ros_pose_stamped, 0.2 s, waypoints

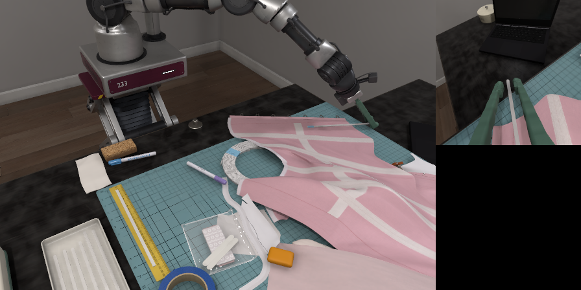R 623 618 18, 28 58 -76, 90 -43 0, 22. Camera 1145 -305 657, -66 41 -62, 53 85 0
pose: {position: {x: 0.6230, y: 0.6183, z: 0.0180}, orientation: {x: -0.793, y: -0.503, z: -0.292, w: 0.184}}
gripper: {position: 0.0220}

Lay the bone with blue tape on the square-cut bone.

pose: {position: {x: 0.6231, y: 0.6184, z: 0.0154}, orientation: {x: -0.793, y: -0.503, z: -0.291, w: 0.183}}
